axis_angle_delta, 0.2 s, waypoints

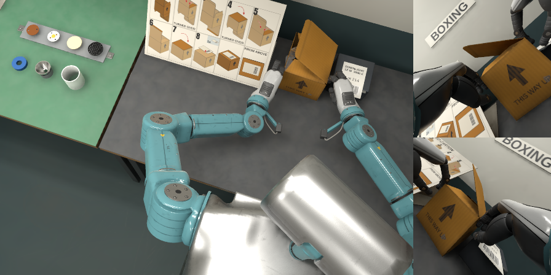R 612 -49 924, 57 24 -79, 72 31 62, 13, tips 15 32 124, 21 60 125, 4 61 125. L 604 122 912, 74 -7 -67, -66 6 -75, 14, tips 15 -32 124, 21 -61 126, 4 -62 125. Base. Camera -48 136 2102, 30 10 -95, 32 -95 0

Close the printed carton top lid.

right position: -3.7 0.6 0.0; rotation: -0.01 -0.01 1.00 0.7; gripper: 1.5; thumb: 0.0 0.0 0.0; index: 0.1 0.3 0.1; middle: 0.0 0.1 0.0
left position: -3.6 -0.4 -0.1; rotation: 0.42 0.14 -0.89 1.1; gripper: 1.5; thumb: 0.0 0.0 0.0; index: 0.1 0.0 0.0; middle: 0.0 0.0 0.0
base: 0.0 0.0 0.0
